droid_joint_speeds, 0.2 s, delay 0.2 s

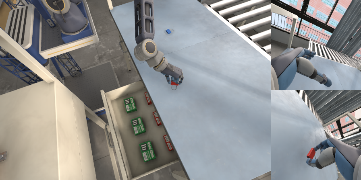R joints 15 81 -64 99 141 56 -107, 576 -635 848, 7 -22 -97, 79 -58 19, 19, tips 12 17 104, 13 60 105, 5 38 53, -8 36 47. L joints -10 21 -8 143 -36 -62 95, 646 -18 1089, 28 -91 -30, -95 -32 6, 81, tips 13 10 103, 18 -89 104, 3 -89 105, -11 -90 102. Torso joints 572. Camera 341 -913 1395, 7 49 -87, 94 -33 -11

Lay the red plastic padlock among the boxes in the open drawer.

[0.32, 0.01, -0.02, 0.40, -0.10, 0.35, 0.13, 0.94, -0.002, -0.025, 0.008, -0.003, 0.025, 0.009, 0.000, 0.000, 0.000, 0.000, 0.000, 0.000, 0.00, 0.02, 0.00, 0.00, 0.01, -0.02, -0.01, 0.00, 0.000, 0.000, 0.000, 0.000, 0.000, 0.000, 0.000, 0.000, 0.000, 0.000, 0.000, 0.000, 0.005]
